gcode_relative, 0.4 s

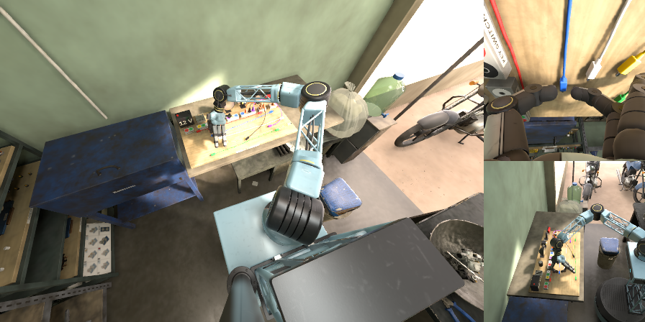R 719 132 34, -14 38 -91, -98 -17 8, 21, tips 0 -23 158, 30 120 161, 0 21 160, -30 125 157. Camera 4 181 849, 48 -17 -86, -33 -94 0

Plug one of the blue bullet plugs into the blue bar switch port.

G91 G1 X1.2 Y-0.1 Z-5.5 A2.6 B-2.1 C-6.1 S23.2
M100 (thumb) 0.0 -2.3 0.0
M100 (index) 0.0 1.2 -0.4
M100 (middle) 0.0 2.0 0.1
